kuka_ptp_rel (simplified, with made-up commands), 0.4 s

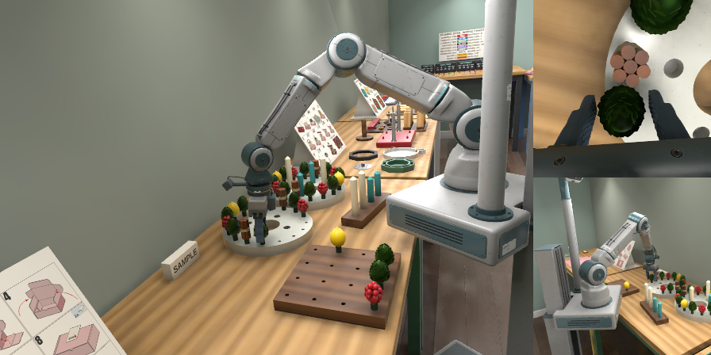R joints -41 52 26 90 -32 41 29, 367 502 64, 5 7 -100, 80 -61 0, 53. Torso joints 612. Base. Camera -548 968 559, 83 -46 -31, -52 -85 -12

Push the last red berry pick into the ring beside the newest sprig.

PTP_REL {A1 0.10, A2 -7.01, A3 2.61, A4 2.80, A5 2.92, A6 4.17, A7 -0.29}
